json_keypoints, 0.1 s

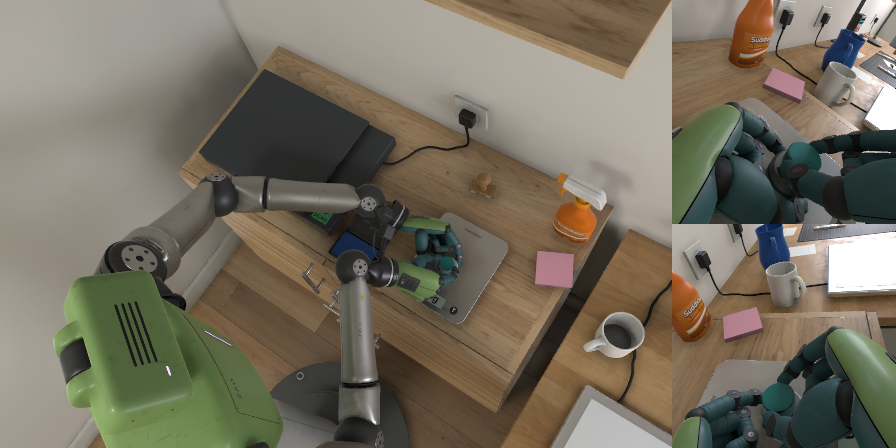R 547 23 75, 69 16 -70, 22 -98 0, 15, tips 15 26 124, 16 68 125, 6 45 62, -10 43 56, -22 42 51. L 553 29 45, -22 -82 -53, -97 26 0, 25, tips 14 -19 124, 15 -73 125, 6 -45 63, -10 -42 56, -22 -42 51. Camera 332 -338 1350, 6 42 -91, 81 -55 -20
{"right": {"points": [463.6, 4.4, 159.4, 542.9, 40.5, 75.0, 550.7, 6.1, 75.0], "thumb": [15.2, 26.3, 124.3], "index": [15.7, 68.4, 125.3], "middle": [6.2, 44.9, 62.3], "ring": [-10.1, 43.4, 55.6], "little": [-21.8, 41.8, 50.8]}, "left": {"points": [578.7, 127.2, 108.6, 530.8, 34.9, 44.5, 574.2, 23.4, 44.5], "thumb": [14.4, -18.9, 124.1], "index": [14.5, -72.8, 125.0], "middle": [6.2, -44.8, 62.6], "ring": [-10.4, -42.0, 56.3], "little": [-22.0, -42.2, 51.3]}}

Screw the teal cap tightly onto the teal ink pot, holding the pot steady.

{"right": {"points": [463.7, 3.8, 159.4, 544.4, 33.4, 75.0, 549.1, 13.4, 75.0], "thumb": [17.2, 36.3, 122.3], "index": [16.7, 58.4, 123.3], "middle": [6.2, 44.9, 62.2], "ring": [-10.2, 43.7, 55.4], "little": [-21.2, 41.0, 50.9]}, "left": {"points": [578.5, 127.5, 108.1, 538.1, 33.2, 44.0, 566.9, 25.6, 44.0], "thumb": [15.7, -40.4, 119.2], "index": [17.5, -51.5, 119.1], "middle": [6.2, -44.8, 62.5], "ring": [-10.1, -41.9, 56.4], "little": [-21.5, -41.8, 51.6]}}
